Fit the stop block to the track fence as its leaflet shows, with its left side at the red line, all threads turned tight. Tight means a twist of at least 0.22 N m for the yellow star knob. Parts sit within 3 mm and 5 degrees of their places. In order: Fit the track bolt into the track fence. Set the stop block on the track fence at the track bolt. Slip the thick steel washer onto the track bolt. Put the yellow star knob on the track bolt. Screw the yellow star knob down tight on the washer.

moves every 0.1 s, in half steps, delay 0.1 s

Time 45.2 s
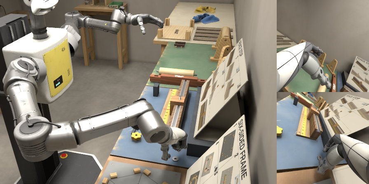C530 R528682447507599507571490570019t515525622i517575623m507547580r489544571e422634411 L519625646553538424416522451104t509510633i525388635m506387635r489387631e393630710

Rt500501500
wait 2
R507510502
R516522506
R512526507
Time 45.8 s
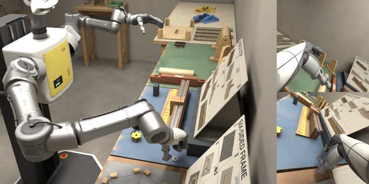C530 R529683447507599507571490570019t516525622i517575623m507547581r489544572e423635412 L519625646553538424416522451104t509510633i525388635m506387635r489387631e393630710

R505522503499502498500
R500518500
R498516501
R498510499
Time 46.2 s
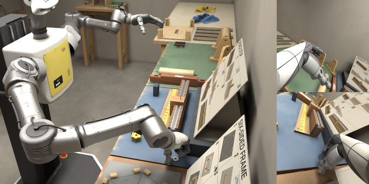C530 R531688448508599507571490569019t516525622i517575623m507547581r489544572e424638413 L519625646553538424416522451104t509510633i525388635m506387635r489387631e393630710

hold
R498500501
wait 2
R498500501502498499500t500503500i500497500
Rt500505500i500495500
hold
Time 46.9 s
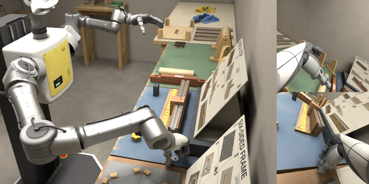C530 R531689448508599507571489570018t516526622i517575623m507547581r489544572e424639413 L519625646553538424416522451104t509510633i525388635m506387635r489387631e393630710

R498498499t501504500i501495500
Rt501504500i501495500
Rt501504500i501495500
Rt500504500i500495500
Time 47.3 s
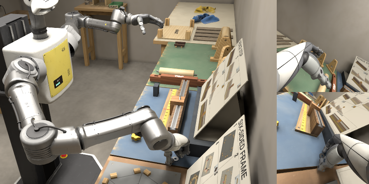C530 R531689448508599508571489570010t517532622i518569624m507547581r489544572e424639413 L519625646553538424416522451104t509510633i525388635m506387635r489387631e393630710

Rt501504500i500495500
Rt500501500i500499499r500500499
R498500501501500502500t500503499i501496497m500500498r500500498
Rt500504499i501494497m500500496r500500497
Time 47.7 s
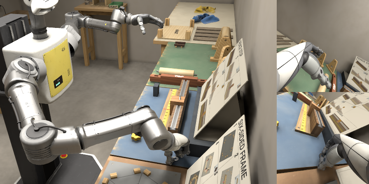C530 R531689448508599508571489570006t517535622i518566624m507547581r489544572e424639413 L519625646553538424416522451104t509510633i525388635m506387635r489387631e393630710

R498500501500500500500t500504499r500500497
R498498499t500505499m500500497r500500497
R498490499t500505499m500500497r500500497
R498482499m500500497r500500497
